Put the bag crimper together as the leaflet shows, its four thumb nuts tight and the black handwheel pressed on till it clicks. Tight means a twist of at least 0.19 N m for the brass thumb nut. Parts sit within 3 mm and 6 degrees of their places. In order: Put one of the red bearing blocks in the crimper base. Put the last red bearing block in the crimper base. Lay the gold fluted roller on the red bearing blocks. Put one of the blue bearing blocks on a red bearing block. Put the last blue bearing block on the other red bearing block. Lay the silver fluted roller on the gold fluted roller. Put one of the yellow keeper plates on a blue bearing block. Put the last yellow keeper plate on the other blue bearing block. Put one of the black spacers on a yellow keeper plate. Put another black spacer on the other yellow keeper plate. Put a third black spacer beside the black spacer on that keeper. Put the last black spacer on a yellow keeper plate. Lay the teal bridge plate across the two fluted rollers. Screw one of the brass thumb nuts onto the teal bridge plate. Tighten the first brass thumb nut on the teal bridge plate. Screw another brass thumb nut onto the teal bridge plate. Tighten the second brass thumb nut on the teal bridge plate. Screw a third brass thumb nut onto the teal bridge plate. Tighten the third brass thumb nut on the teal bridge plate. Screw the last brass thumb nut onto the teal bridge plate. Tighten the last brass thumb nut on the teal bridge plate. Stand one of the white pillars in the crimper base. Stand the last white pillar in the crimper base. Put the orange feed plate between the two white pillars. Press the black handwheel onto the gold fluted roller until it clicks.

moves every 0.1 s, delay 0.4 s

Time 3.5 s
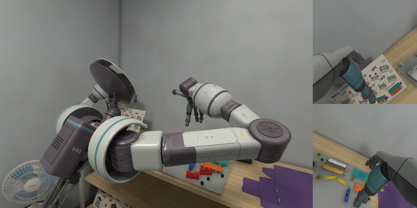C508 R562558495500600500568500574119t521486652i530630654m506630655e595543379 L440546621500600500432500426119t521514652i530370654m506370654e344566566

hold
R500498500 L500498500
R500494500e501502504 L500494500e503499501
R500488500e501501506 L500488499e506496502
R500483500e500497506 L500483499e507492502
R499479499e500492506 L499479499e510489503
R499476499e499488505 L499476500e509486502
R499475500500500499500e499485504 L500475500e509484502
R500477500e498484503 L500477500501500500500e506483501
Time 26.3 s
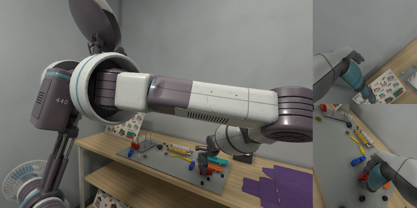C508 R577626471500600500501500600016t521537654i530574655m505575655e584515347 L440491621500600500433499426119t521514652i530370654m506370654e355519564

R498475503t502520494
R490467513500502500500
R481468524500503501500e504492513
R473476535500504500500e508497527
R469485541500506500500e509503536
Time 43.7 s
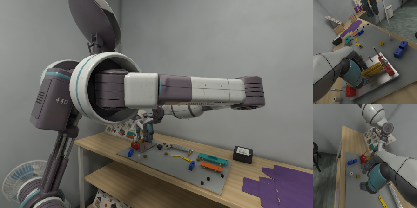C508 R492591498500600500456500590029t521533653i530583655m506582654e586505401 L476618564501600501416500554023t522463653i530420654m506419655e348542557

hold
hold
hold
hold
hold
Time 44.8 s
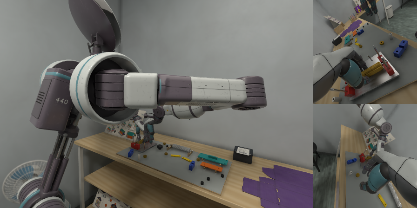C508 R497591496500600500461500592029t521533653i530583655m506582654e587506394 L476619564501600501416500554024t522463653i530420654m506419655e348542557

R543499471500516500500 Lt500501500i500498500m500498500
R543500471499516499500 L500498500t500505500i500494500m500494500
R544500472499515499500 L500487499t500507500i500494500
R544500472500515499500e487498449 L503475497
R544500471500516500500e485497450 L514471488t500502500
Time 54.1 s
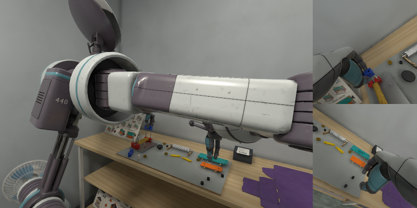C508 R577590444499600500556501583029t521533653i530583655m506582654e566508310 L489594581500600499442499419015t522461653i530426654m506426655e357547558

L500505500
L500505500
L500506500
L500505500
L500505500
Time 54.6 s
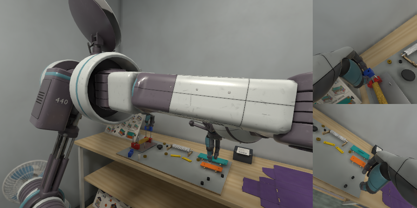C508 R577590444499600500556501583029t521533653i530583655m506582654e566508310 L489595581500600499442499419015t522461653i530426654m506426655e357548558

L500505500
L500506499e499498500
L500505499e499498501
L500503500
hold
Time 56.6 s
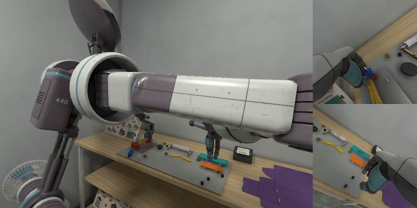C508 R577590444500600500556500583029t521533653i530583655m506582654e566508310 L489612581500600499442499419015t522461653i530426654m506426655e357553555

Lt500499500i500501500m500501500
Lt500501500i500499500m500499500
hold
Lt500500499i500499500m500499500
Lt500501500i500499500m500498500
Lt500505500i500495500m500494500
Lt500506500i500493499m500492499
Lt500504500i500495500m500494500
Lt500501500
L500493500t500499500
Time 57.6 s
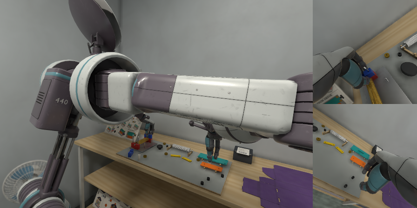C508 R577591444499600500556501583029t521533653i530583655m506582654e566508310 L489613581500600499442499419021t521464653i530423655m506423655e357553555

L500480500
L500466498500502500500e498484506
L498455494500503500500
L491458484500508500500
L483473468499516500500
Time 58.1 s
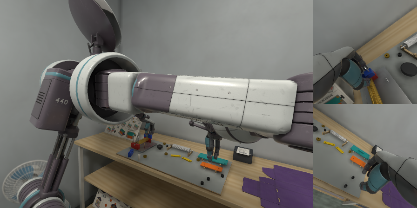C508 R577590444499600500556501583029t521533653i530583655m506582654e566508310 L489609582500600500442500419030t521467653i530417655m506417655e357552556

L477488457499523500500
L475496453500525500500
L474500452500525500500e465480491
L475501451499526501500e467478492
L475501451498526501500e470478491
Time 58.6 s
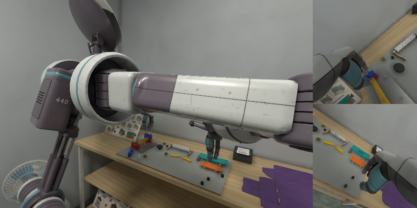C508 R577591444499600500556501583029t521533653i530583655m506582654e566508310 L483593570500600500426500433030t521467653i530417655m506417655e347542556

L475501452498526500500e473480490
L475501451499525500500e475481491
L474501451499525500500
L476505454499524500500
L478517458498522501500
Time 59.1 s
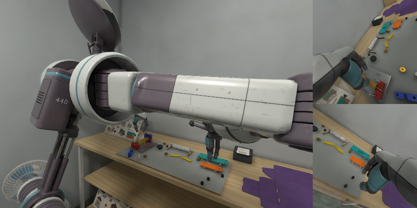C508 R577591444499600500556500583029t521533653i530583655m506582654e566507310 L469592542500600501403500478030t521467653i530417655m506417655e331532551

L484531469498517501500
L492544484498509500500
L498547495499503500500
L499540499
L500524500
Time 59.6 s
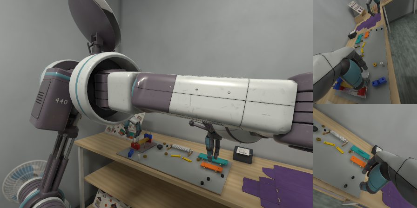C508 R577590444499600500556500583029t521533653i530583655m506582654e566508310 L459598522500600501401500512030t521467653i530417655m506417655e323527547

L500510499
hold
L499500500
hold
hold
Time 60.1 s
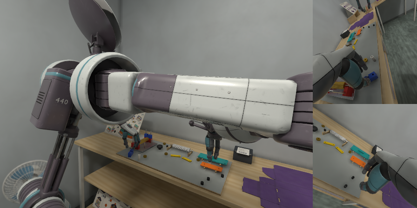C508 R577590444500600500556500583029t521533653i530583655m506582654e566508310 L459615521500600500401500515030t521467653i530418655m506417655e324534546

L500505501t500502500i500498500m500499500
L500511501i500497500m500498500
L500517500
L501520500
L501518500
L500513500
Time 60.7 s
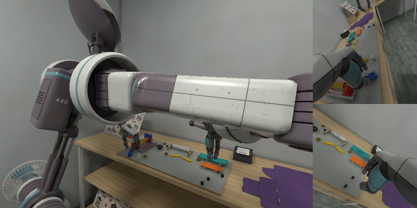C508 R577590444499600500556501583029t521533653i530583655m506582654e566508310 L459616521500600500401500515031t521468653i530417655m506416655e324535546

L500507500
hold
L500500500
hold
Lt500498500i500502500m500502500
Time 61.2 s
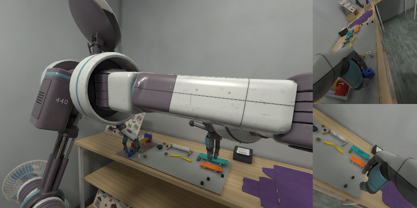C508 R577590444499600500556501583029t521533653i530583655m506582654e566508310 L459625521500600500401500515034t521469653i530415655m506415655e325539546

Lt500495500i500505500m500506500
Li500505500
Lt500496500i500505500m500506500
Lt500496500i500505500m500506500
Li500505500m500506500
Lt500496500i500506500m500506500
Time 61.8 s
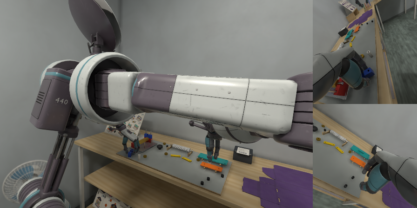C508 R577590444499600500556501583029t521533653i530583655m506582654e566508310 L459625521500600500401500515026t521465653i530419655m506419655e325539546

Lt500501500i500506500m500501499
Lt500497499i500502499m500502499
Lt501489497i500505498m500504498
Lt502481495i499508497m500506498
Lt502480494i499511496m501506497
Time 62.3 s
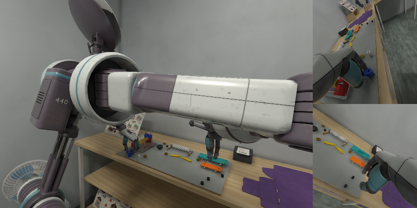C508 R577590444499600500556501583029t521533653i530583655m506582654e566508310 L459625521500600500401500515017t521463654i530425655m506426655e325539546

L500498500500499500500i499512496m501507498
L500487501500498500500
L501473503500496500500m500507497
L503461510500487500500e495482502
L505457516500479500500
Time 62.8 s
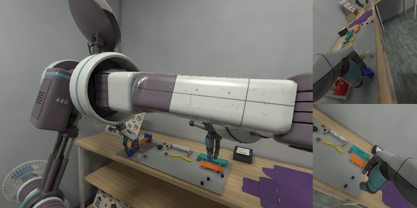C508 R577591444499600500556501583029t521533653i530583655m506582654e566508310 L459624521500600500401500514015t522460653i529425655m506426655e325539546

L506458520500474500500
L506462520500472500500
L506463521500471500500
L507463522500471500500
L507463522501471500500
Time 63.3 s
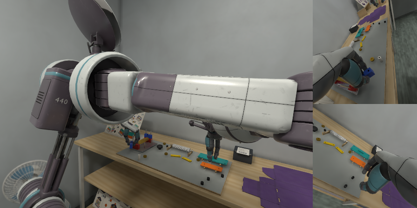C508 R577590444499600500556501583029t521533653i530583655m506582654e566507310 L460606527500600500401500487014t522461653i529425655m505427655e323532546

L507464521501471500500
L507466521501471501500
L507473521501472501500e531513514
L505499516501478501500
L504525510501486501500t500482495
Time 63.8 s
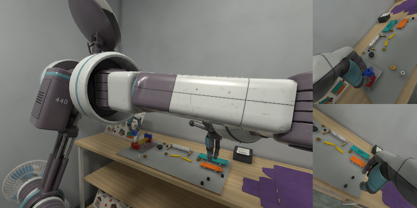C508 R577590444500600500556501583029t521533653i530583655m506582654e566507310 L463587538501600499421500439014t522461653i529425655m505427655e328533549

L501536504500493501500
L500530502
L500518500
hold
hold
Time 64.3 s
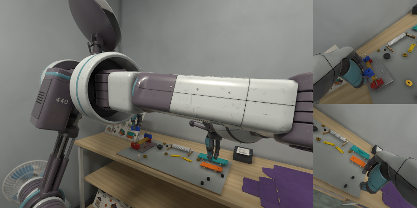C508 R577591444499600500556501583029t521533653i530583655m506582654e566507310 L465590546500600499446500416014t521461653i529425655m505426655e338541552

hold
hold
L500501500500501500500
L500501500500502500500
L500501500500503501500
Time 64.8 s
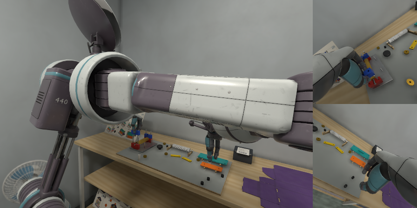C508 R577590444499600500556501583029t521533653i530583655m506582654e566507310 L466593546500600500446500416015t521461653i529425655m505426655e338543551

L501500500500503501500
L501500500500503500500
L500501501500503500500
L500502501
L500502500
L500503500
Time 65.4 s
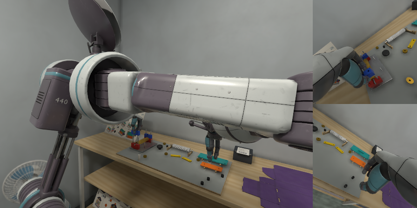C508 R577590444499600500556501583029t521533653i530583655m506582654e566507310 L466594546499600500442499418015t521461653i529425655m505426655e337543551

L500504500
L500506500
L500506500
L500506500
L500505500
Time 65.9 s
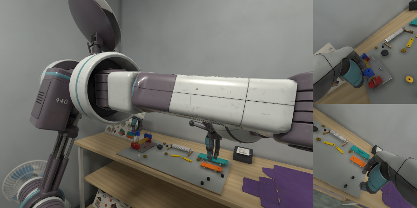C508 R577590444499600500556501583029t521533653i530583655m506582654e566507310 L466595546499600500440499420015t521461653i529425655m505426655e337543551

L500505499
L500506499
L500506500
L500505500
L500503500
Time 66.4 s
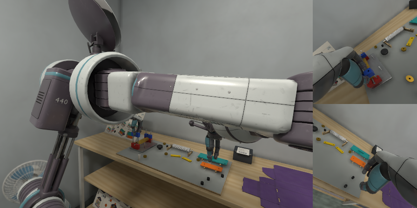C508 R577590444499600500556501583029t521533653i530583655m506582654e566507310 L466598546499600500440499420015t521461653i529425655m505426655e337544550

hold
hold
hold
L500505500
L500512500e499501500
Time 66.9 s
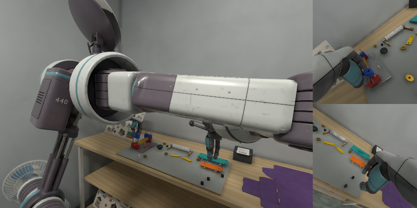C508 R577590444499600500556501583029t521533653i530583655m506582654e566507310 L466600546499600500440499420015t521461653i529425655m505426655e336545550

L500519500
L500522500
L500521500
L499517500
L500511500
L500506500
